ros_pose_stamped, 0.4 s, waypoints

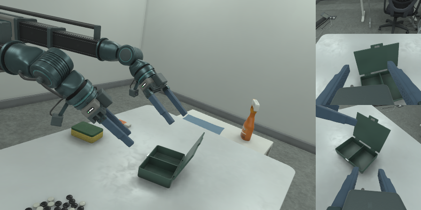R 890 194 142, 45 58 -68, 79 -61 1, 40. L 920 371 167, 81 9 -57, 13 -99 2, 80. Camera 1250 -214 449, -53 77 -36, 78 61 15
right_pose: {position: {x: 0.8896, y: 0.1942, z: 0.1416}, orientation: {x: -0.822, y: -0.405, z: -0.361, w: 0.174}}
right_gripper: {position: 0.0405}
left_pose: {position: {x: 0.9201, y: 0.3707, z: 0.1667}, orientation: {x: -0.885, y: -0.060, z: -0.461, w: 0.021}}
left_gripper: {position: 0.0800}

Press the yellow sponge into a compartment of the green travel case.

right_pose: {position: {x: 0.8896, y: 0.1944, z: 0.1422}, orientation: {x: -0.823, y: -0.405, z: -0.359, w: 0.173}}
right_gripper: {position: 0.0400}
left_pose: {position: {x: 0.7874, y: 0.3261, z: 0.0964}, orientation: {x: -0.964, y: -0.086, z: -0.252, w: 0.003}}
